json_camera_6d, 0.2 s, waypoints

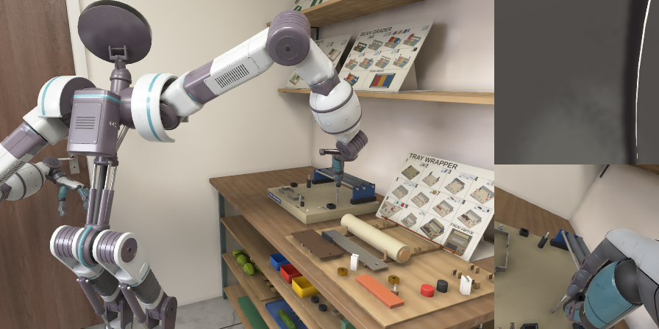R 368 54 1431, 6 85 52, 13 -52 84, 9, tips 21 43 153, 30 70 155, 6 73 154. L -761 203 1564, 19 96 -21, -98 20 7, 93, tips 21 -1 153, 30 -115 154, 6 -115 154. Base. Camera 1397, -2 -97 -24
{"right": {"position": [0.368, 0.054, 1.431], "rotation": [-0.990, -0.012, 0.142, 0.127, -0.520, 0.845], "gripper": 0.009, "thumb": [0.021, 0.043, 0.153], "index": [0.030, 0.070, 0.155], "middle": [0.006, 0.073, 0.154]}, "left": {"position": [-0.761, 0.203, 1.564], "rotation": [-0.110, -0.187, -0.976, -0.976, 0.204, 0.071], "gripper": 0.093, "thumb": [0.021, -0.001, 0.153], "index": [0.030, -0.115, 0.154], "middle": [0.006, -0.115, 0.154]}, "base": [0.000, 0.000, 0.000]}

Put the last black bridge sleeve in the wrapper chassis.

{"right": {"position": [0.378, 0.042, 1.466], "rotation": [-0.999, 0.015, 0.041, 0.029, -0.459, 0.888], "gripper": 0.000, "thumb": [0.024, 0.055, 0.149], "index": [0.029, 0.063, 0.153], "middle": [0.006, 0.069, 0.153]}, "left": {"position": [-0.761, 0.203, 1.564], "rotation": [-0.110, -0.186, -0.976, -0.976, 0.205, 0.070], "gripper": 0.093, "thumb": [0.022, -0.002, 0.153], "index": [0.030, -0.115, 0.154], "middle": [0.006, -0.115, 0.154]}, "base": [0.000, 0.000, 0.000]}
